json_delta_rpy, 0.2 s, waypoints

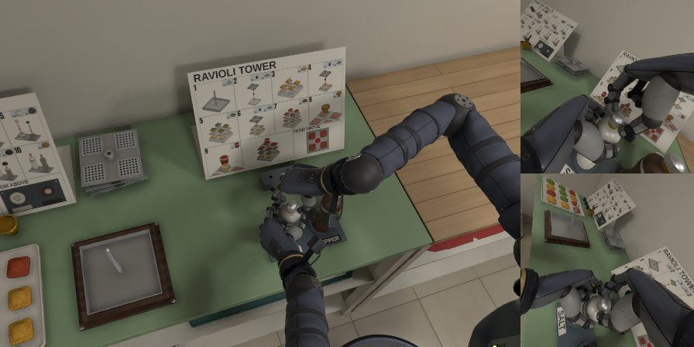R 539 -233 183, 0 0 -100, 99 -11 0, 29, tips 14 24 124, 24 68 125, 6 69 125, -10 40 66, -21 39 60. L 539 -236 141, -13 -88 -45, -99 15 0, 30, tips 14 -15 124, 14 -75 125, 7 -45 63, -10 -43 56, -22 -42 51. Base. Camera 529 211 1015, 10 -51 -85, -95 -31 7

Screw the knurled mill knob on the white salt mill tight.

{"right": {"position": {"x": 0.7, "y": -1.2, "z": 0.3}, "thumb": {"thumb_x": -0.1, "thumb_y": 0.2, "thumb_z": 0.0}, "index": {"index_x": 0.0, "index_y": 0.1, "index_z": 0.0}, "middle": {"middle_x": 0.0, "middle_y": -0.7, "middle_z": 0.0}, "ring": {"ring_x": -0.1, "ring_y": 0.2, "ring_z": 0.1}, "little": {"little_x": 0.3, "little_y": -0.1, "little_z": -0.1}}, "left": {"position": {"x": 0.9, "y": -0.8, "z": 0.8}, "grip": 0.16, "thumb": {"thumb_x": 2.2, "thumb_y": -16.8, "thumb_z": -2.9}, "index": {"index_x": 2.2, "index_y": 18.2, "index_z": -3.7}, "middle": {"middle_x": 0.1, "middle_y": 0.7, "middle_z": -0.2}, "ring": {"ring_x": -0.3, "ring_y": 0.5, "ring_z": -0.5}, "little": {"little_x": 0.6, "little_y": 0.8, "little_z": 0.2}}}
